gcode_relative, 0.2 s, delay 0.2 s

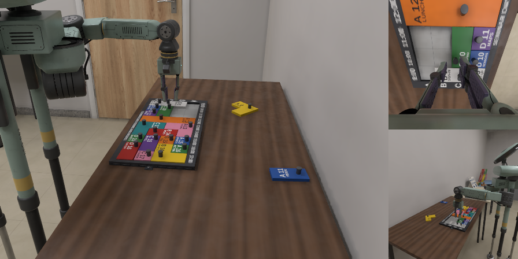R 547 244 68, 0 0 -100, -97 24 0, 28. Base. Camera 452 -954 517, 14 89 -44, 99 -15 1

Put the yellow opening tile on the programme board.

G91 G1 X54.9 Y-3.8 Z1.9
